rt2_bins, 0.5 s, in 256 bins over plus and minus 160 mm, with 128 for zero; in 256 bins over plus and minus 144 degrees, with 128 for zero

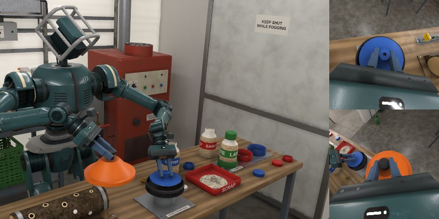R 628 -126 309, 60 54 -60, 67 -74 1, 28. L 594 163 132, 66 -31 -68, -41 -91 1, 28. Base. Camera 1513 -702 797, -71 64 -30, 66 75 6

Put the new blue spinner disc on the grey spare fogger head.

0 128 128 128 128 128 128 255 128 128 117 128 128 128 254 128 128 128
